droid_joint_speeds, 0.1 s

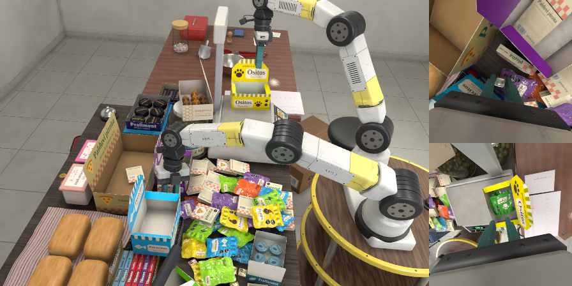R joints 24 22 -15 67 4 91 -42, 521 -469 311, -1 14 -99, 8 -99 -14, 26. L joints -8 64 3 45 -26 71 -44, 809 110 47, 9 21 -97, -87 -46 -18, 27. Camera 600 996 1046, 5 -78 -63, -100 -9 3

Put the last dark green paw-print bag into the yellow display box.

[0.00, 0.00, 0.00, 0.00, 0.00, 0.00, 0.00, 0.76, -0.07, -0.02, -0.11, 0.08, 0.00, -0.02, 0.39, 0.77]
